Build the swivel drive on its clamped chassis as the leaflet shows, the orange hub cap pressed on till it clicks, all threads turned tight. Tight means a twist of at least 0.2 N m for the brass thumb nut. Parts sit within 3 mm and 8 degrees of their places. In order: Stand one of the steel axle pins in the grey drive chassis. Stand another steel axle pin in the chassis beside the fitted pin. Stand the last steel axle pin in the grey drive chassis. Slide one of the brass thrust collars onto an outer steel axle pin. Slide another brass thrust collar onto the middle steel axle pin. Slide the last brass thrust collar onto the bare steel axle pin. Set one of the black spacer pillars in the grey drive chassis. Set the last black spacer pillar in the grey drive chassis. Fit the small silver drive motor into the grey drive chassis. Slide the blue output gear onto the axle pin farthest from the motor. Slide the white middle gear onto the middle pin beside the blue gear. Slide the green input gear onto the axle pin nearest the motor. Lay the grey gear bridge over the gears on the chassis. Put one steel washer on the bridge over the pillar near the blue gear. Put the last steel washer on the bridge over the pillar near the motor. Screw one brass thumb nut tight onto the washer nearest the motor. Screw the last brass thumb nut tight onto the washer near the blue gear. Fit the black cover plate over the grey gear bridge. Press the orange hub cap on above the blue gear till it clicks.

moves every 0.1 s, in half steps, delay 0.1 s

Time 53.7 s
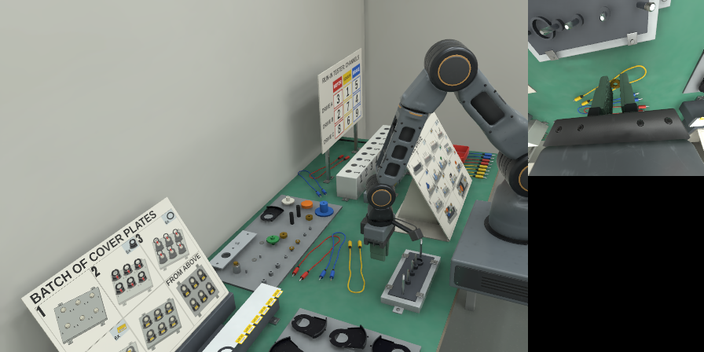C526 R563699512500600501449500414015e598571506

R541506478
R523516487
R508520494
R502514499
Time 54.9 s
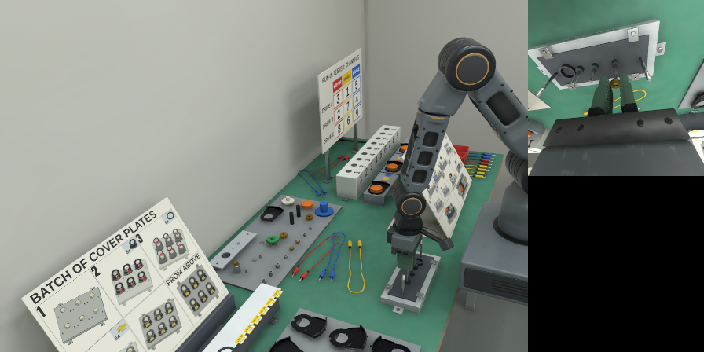C526 R576701504500600500449500414015e602571502

hold
hold
hold
hold
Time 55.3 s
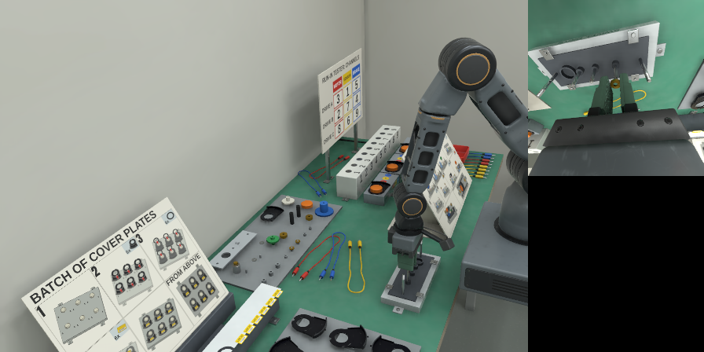C526 R575702505500600500449500414015e602571502

hold
hold
hold
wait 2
R500506500
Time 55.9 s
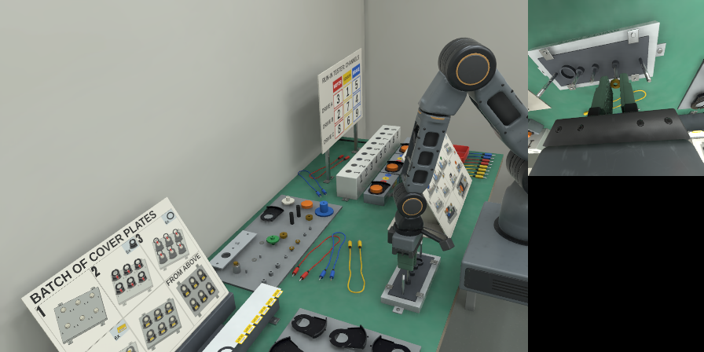C526 R575702505500600500449500414015e602571502

R502512499
R502514499
R500514500
R500520500
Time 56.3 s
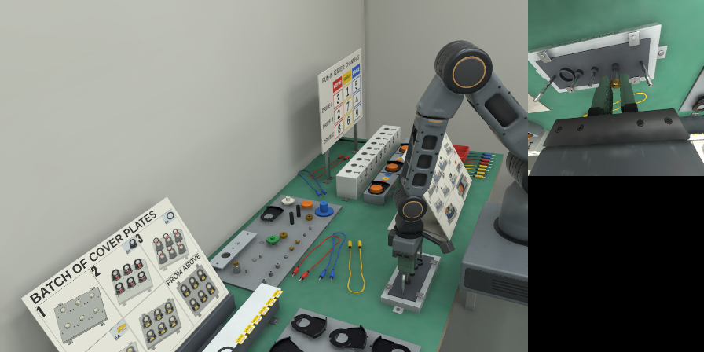C526 R575704505500600500449500414015e599573502

R500526500
R500532500
R500534500
R498528501
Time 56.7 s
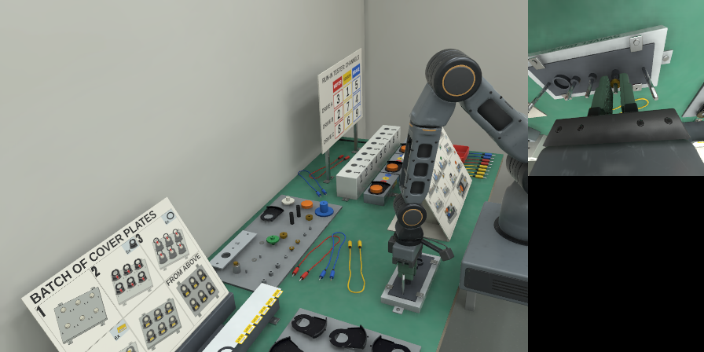C526 R575711505500600500449500414015e593578502

R500520500
hold
hold
hold
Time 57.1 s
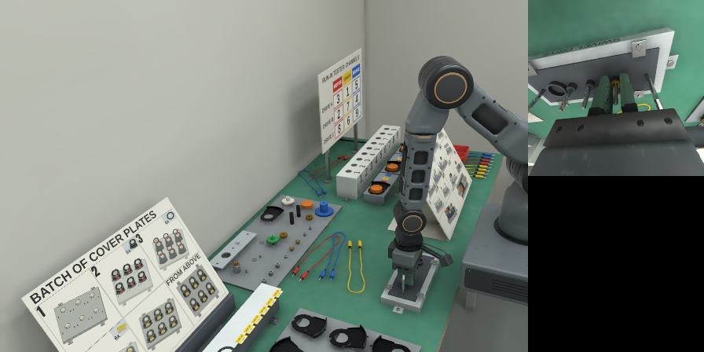C526 R575713505500600500449500414015e591580503

R500502500500500500510
R500502500500500500508
hold
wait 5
R500484500
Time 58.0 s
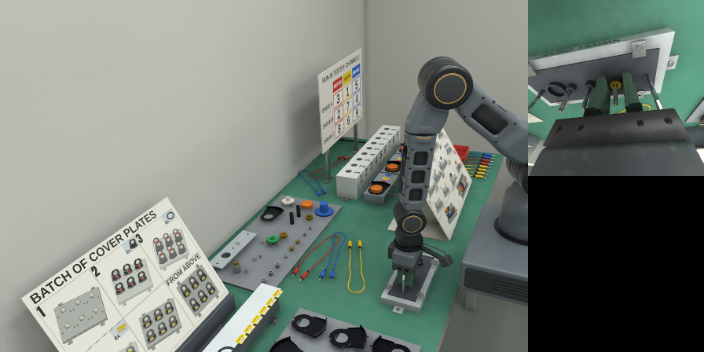C526 R575714505500600500449500414023e591580503

R500468500
R500448503
R492436506500502500508
R467436523500506500500
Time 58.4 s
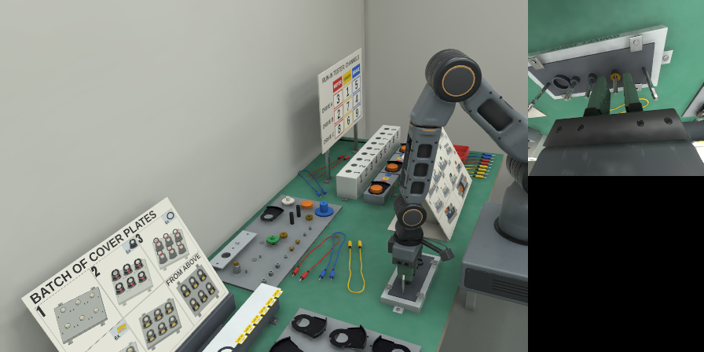C526 R575705505500600500449500414023e600573502

R444450542499508498500
R424478555499508498500
R417502560500508500500
R416514561500508500500
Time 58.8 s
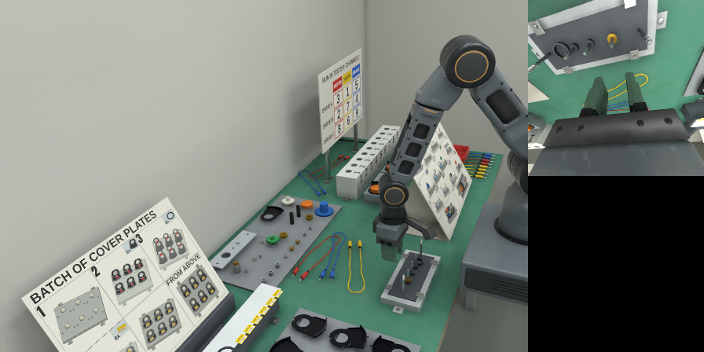C526 R562697514500600500444500417031e600573508

R414516562500508500500
R414516562501508502500
R414514562503508500500
R414514562501508502500
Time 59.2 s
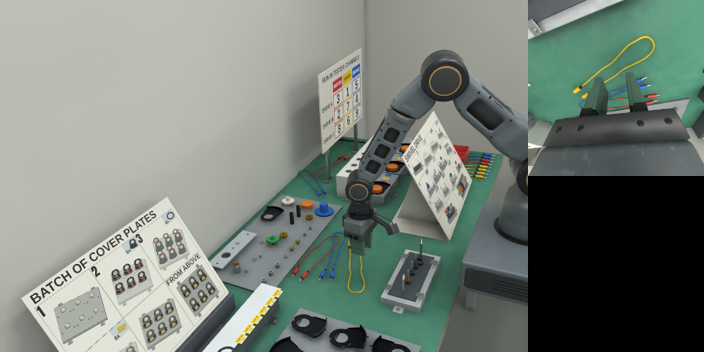C526 R544700528500600500440500420031e591583515

R413514561500508500500
R416514561500508500500
R416514561501506502500
R417516560501506502500
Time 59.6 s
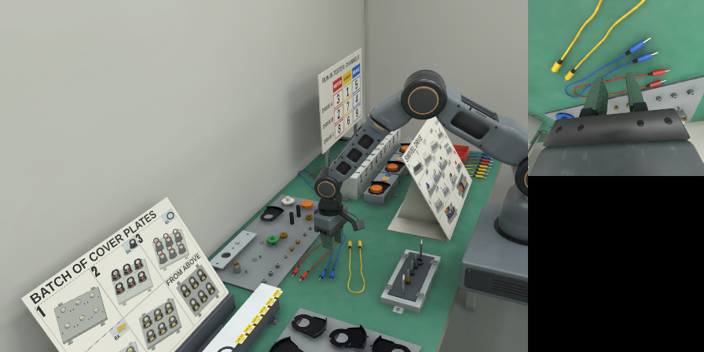C526 R526703541501600500435501424031e583597521

R419514556501508502500
R427514553501508502500
R436514545500508500500
R454522531500506500500
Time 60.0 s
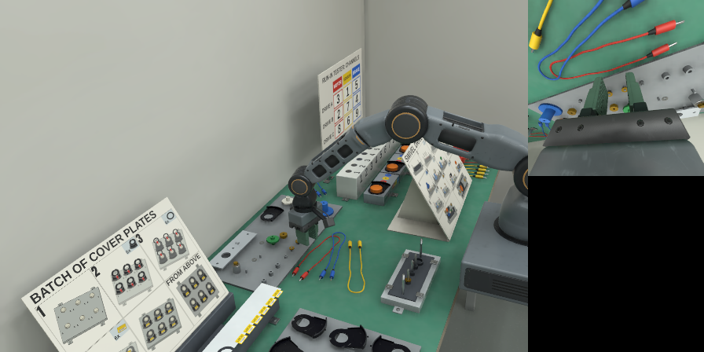C526 R511706553501600500431501428031e576615526

R468530520501506502500
R483528511
R494524505
hold
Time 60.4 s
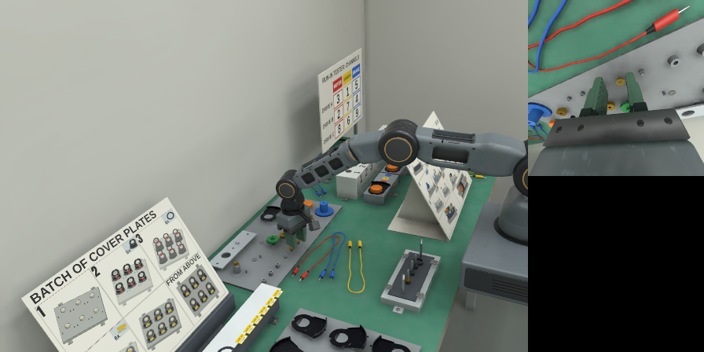C526 R505712557501600500429501430031e575626527

R498504501
hold
hold
B501500500
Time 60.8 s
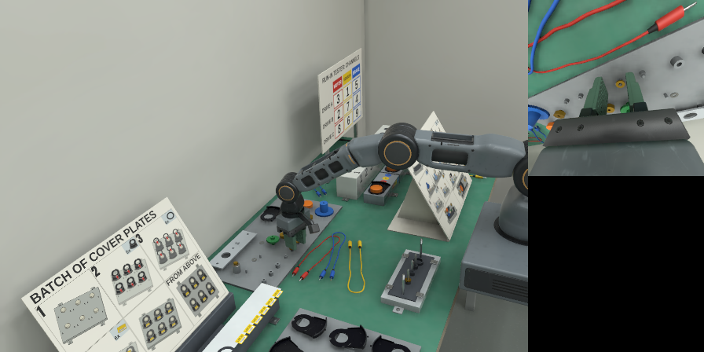C526 R505713558501600501429501430031e575626528

B506500500
B513500500
B515500500
hold
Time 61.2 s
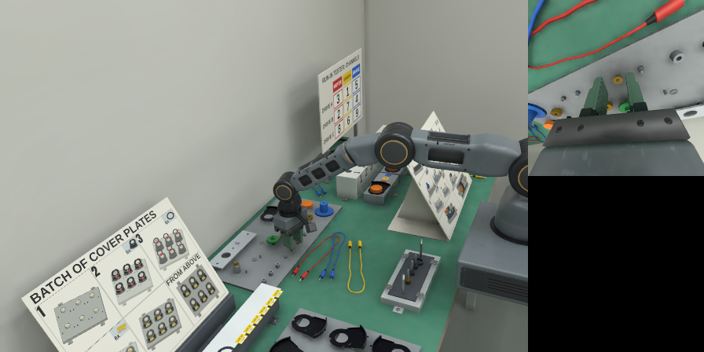C526 R501713560501600501429501430031e571626530

hold
hold
hold
hold
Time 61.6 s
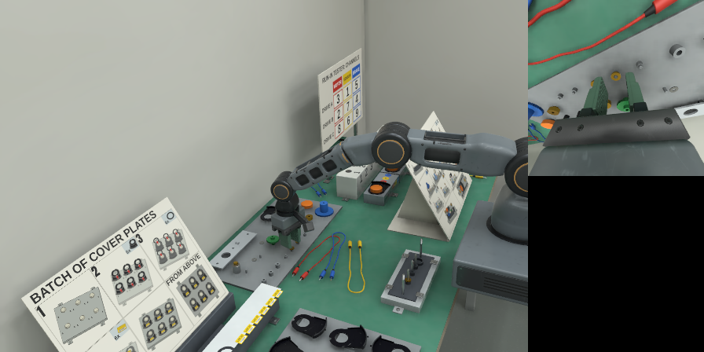C526 R501713560501600501429501430031e571626530

hold
hold
hold
hold
R500510500
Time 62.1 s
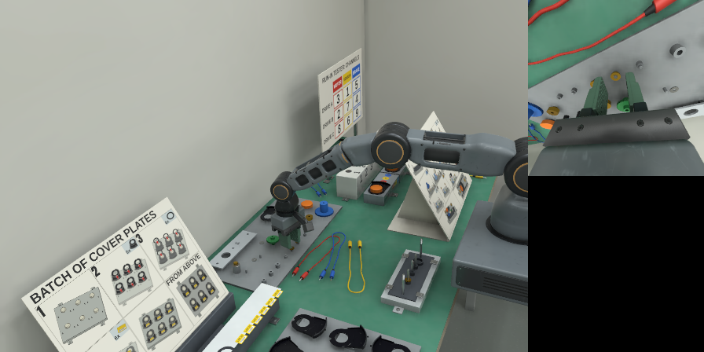C526 R501713560501600501429501430031e571626530

R500520500
R500522500
R498516501
R500510500
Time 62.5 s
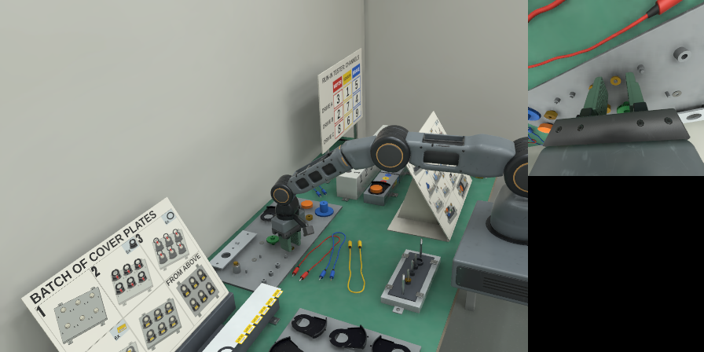C526 R501717560501600501429501430031e570630530

hold
hold
R500500500500500500476
hold
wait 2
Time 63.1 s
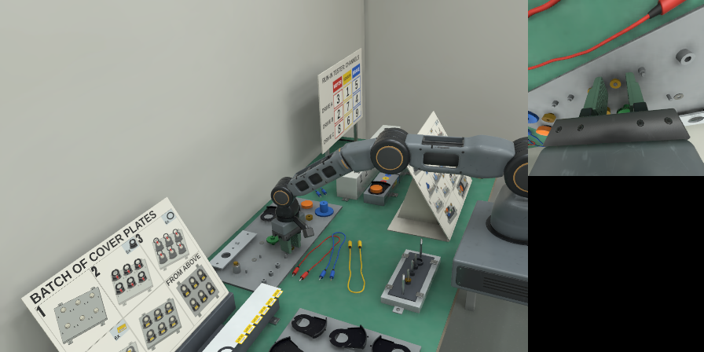C526 R501718560501600501429501430031e570630530

hold
hold
hold
hold
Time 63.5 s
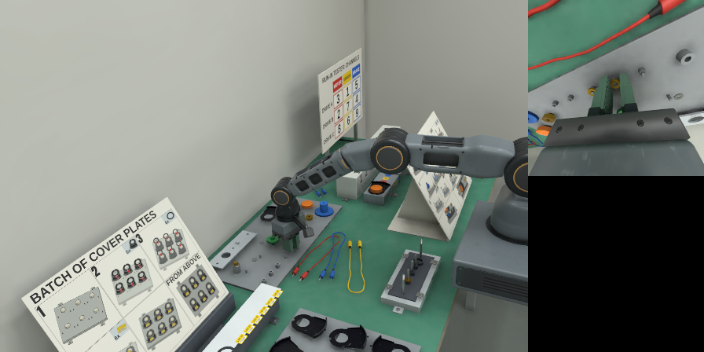C526 R501718560501600501429501430015e570630530

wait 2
R500486500
R503470498500502500500
R517454492500512500500
R534452481500522500500
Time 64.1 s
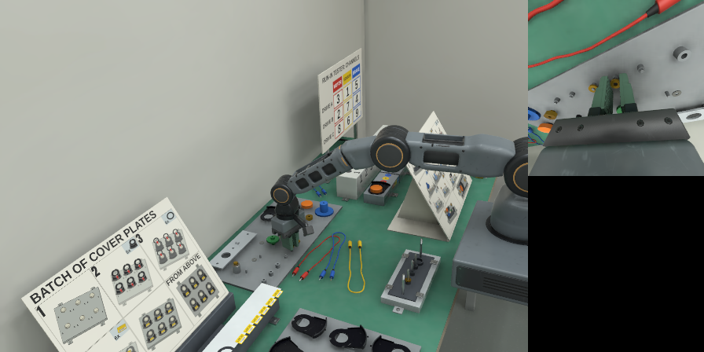C526 R501714560501600501428501431015e571623530

R555460470500530500500
R573476460499534498500
R587484455499536498500
R593486450499534498500
